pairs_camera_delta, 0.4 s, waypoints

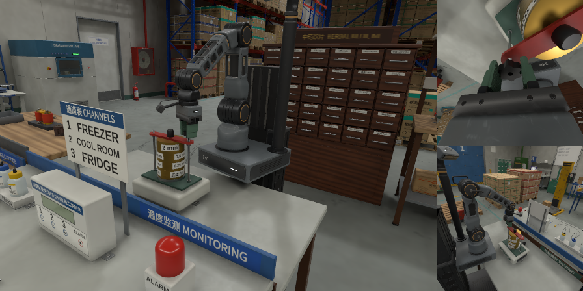R -108 -46 990, -3 95 31, -57 -28 78, 37. Base. Camera 546, 3 -95 -31

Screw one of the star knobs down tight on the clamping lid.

position x=+0 y=+10 z=+3 grip=-37 | base forward=+0 left=+0 turn_left=+0.0
